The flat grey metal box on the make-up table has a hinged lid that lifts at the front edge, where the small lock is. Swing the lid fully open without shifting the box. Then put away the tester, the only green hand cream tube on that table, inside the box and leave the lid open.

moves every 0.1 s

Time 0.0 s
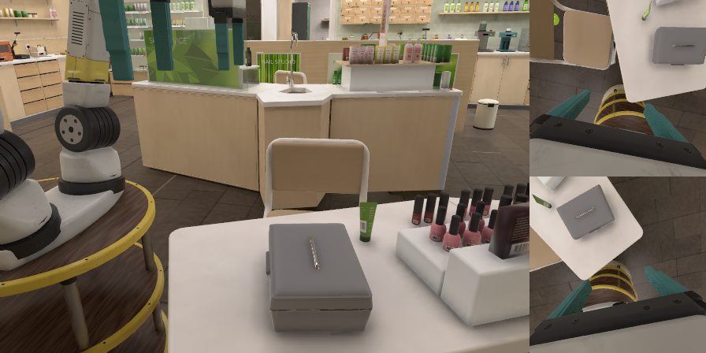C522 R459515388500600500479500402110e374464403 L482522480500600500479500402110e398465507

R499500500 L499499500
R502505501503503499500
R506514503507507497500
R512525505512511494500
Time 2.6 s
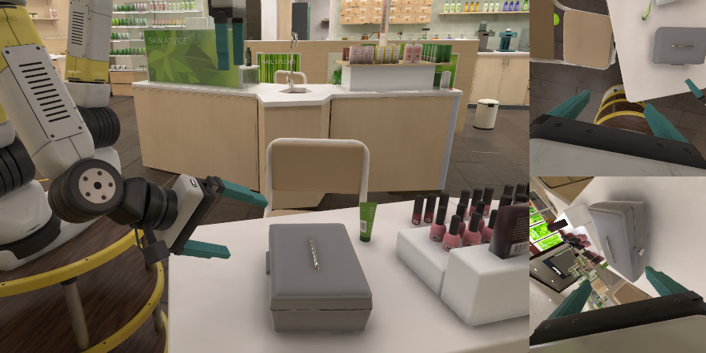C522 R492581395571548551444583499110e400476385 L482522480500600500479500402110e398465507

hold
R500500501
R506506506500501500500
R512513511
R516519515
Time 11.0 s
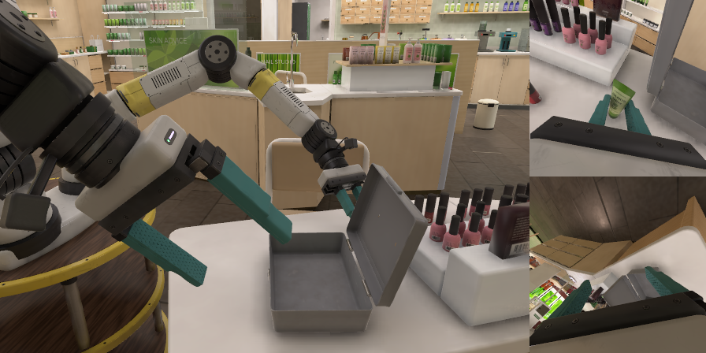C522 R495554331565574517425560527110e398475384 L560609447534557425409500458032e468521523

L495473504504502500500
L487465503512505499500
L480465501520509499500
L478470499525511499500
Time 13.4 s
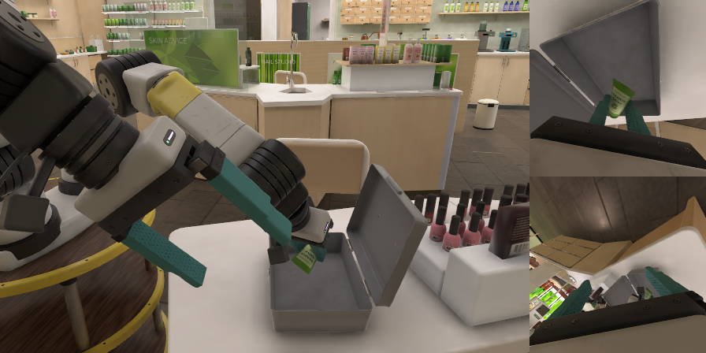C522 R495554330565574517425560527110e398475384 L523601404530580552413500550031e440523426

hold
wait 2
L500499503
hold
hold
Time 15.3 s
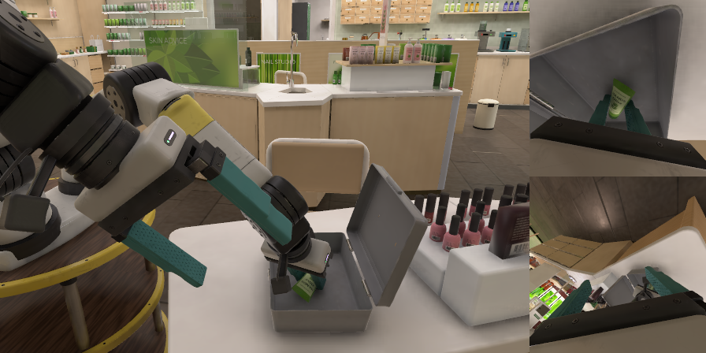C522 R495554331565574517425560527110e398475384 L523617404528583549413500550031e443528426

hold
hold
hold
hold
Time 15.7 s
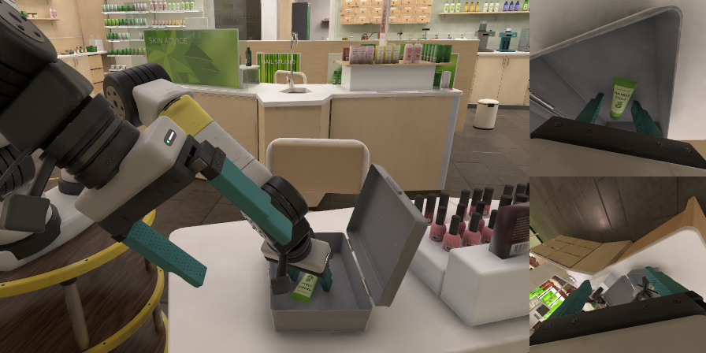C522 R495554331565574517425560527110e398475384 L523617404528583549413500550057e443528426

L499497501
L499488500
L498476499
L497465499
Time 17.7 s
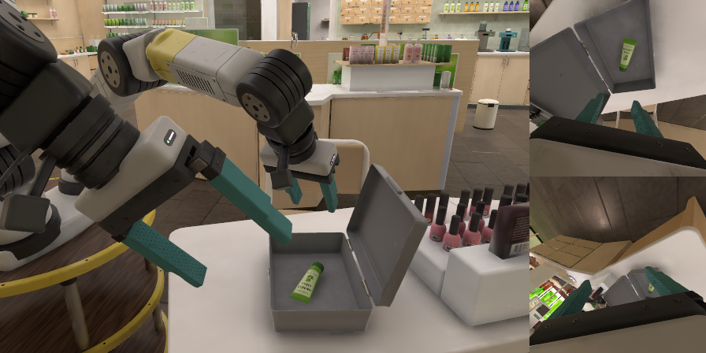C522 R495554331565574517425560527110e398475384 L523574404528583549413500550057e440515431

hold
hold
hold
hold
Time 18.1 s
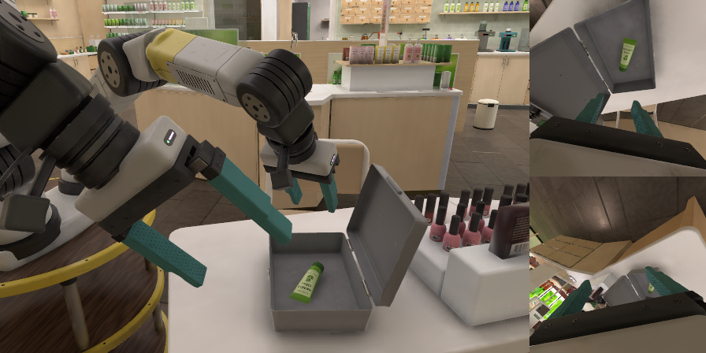C522 R495554331565574517425560527110e398475384 L523574404528583549413500550057e440515431

done
